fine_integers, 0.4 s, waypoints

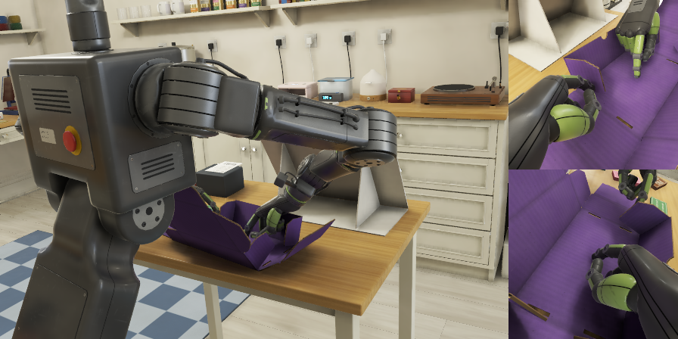R 370 -44 810, -33 -5 -94, -1 100 -5, 0, tips 33 78 94, 29 110 121, 5 40 64, -10 37 58, -22 37 54. L 343 175 833, -30 -49 -82, -85 52 0, 0, tips 33 -78 94, 28 -108 122, 5 -40 64, -10 -38 59, -22 -37 54. Base. Camera -434 -757 1335, 71 64 -29, 65 -75 -8
36961,-4406,80985,79,-27996,674,0,3275,7843,9429,2852,10981,12136,503,4026,6428,-976,3744,5835,-2176,3736,5424,34320,17461,83347,12656,-22451,3965,0,3292,-7772,9435,2848,-10832,12193,546,-4042,6419,-975,-3752,5862,-2156,-3749,5443,0,0,0

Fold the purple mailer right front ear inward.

37022,-4645,80216,-120,-28027,1215,0,3347,7862,9472,2105,10681,12237,506,4028,6418,-986,3745,5824,-2153,3742,5414,36608,14052,82268,11958,-24000,4427,0,3296,-7757,9456,2883,-10904,12171,543,-4043,6410,-981,-3756,5854,-2173,-3760,5526,3,0,-1
